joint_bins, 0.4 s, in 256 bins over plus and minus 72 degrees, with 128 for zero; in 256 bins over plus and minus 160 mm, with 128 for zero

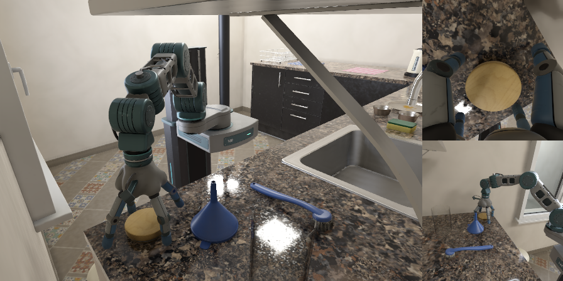R joints 74 -26 45 66 2 68 125, 435 -529 25, 0 -2 -100, -100 -9 0, 130, tips 0 -77 160, 98 0 156, 0 72 161, -98 0 156. Torso joints 595. Camera 927 -721 450, -71 57 -40, 63 77 -3

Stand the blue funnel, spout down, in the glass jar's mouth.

128 128 128 128 128 128 128 255 128 124 127 127 128 128 128 131 127 129 128 128 128
